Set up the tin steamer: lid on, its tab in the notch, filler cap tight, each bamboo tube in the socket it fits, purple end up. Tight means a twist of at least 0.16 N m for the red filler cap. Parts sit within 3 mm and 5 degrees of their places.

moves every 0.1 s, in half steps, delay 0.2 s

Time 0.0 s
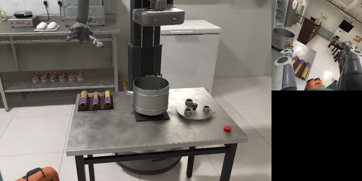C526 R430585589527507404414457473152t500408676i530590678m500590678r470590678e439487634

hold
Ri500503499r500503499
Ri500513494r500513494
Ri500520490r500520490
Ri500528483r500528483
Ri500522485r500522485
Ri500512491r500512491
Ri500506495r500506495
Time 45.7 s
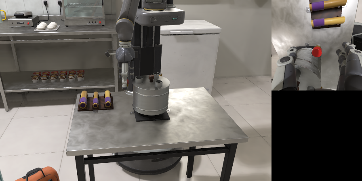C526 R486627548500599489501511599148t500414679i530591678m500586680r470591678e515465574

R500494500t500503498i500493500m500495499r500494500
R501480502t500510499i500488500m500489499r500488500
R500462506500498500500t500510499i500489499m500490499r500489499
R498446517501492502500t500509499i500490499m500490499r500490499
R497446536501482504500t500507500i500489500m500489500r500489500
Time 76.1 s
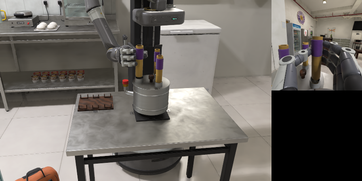C526 R503589531548479414413500451032t500472675i530526678m500527678r470525678e434516621

R500504500501500498500
R501510502
R502512501
R502510499
R500510500
R500510500
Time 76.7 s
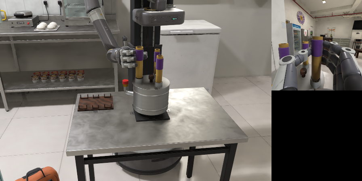C526 R503591532547479414413501451032t500472675i530526678m500527678r470525678e434519621

R500510500
R500512500
R500512500
R500510500
R500510500
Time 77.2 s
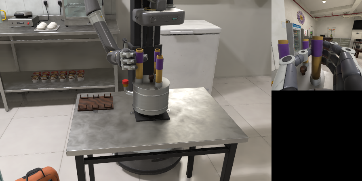C526 R503594532547479414413501451032t500472675i530526678m500527678r470525678e434522621

R500510500
R500510500
R500510500
R500508500
hold
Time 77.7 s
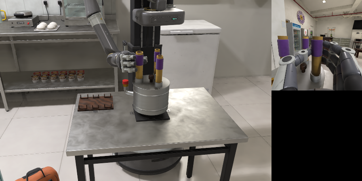C526 R503597532547479414413501451032t500472675i530526678m500527678r470525678e434525620

R500500500
hold
hold
Ri500489497m500487496r500490496
hold
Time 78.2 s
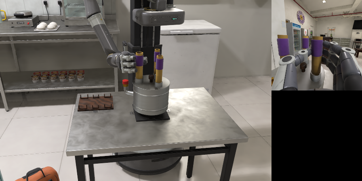C526 R503598532547479414413501451032t500472675i530526678m500527678r470525678e434524620

hold
Rt500519494m500488496
Rt500509498i500495499m500494499r500495499
R501502502t500500499i500501500m500500501r500500501
R499502502t500499500i500502500m500502500r500502500
R497502505t500498500i500503500m500503500r500503500
R493502514t500497500i500504500m500504499r500504499
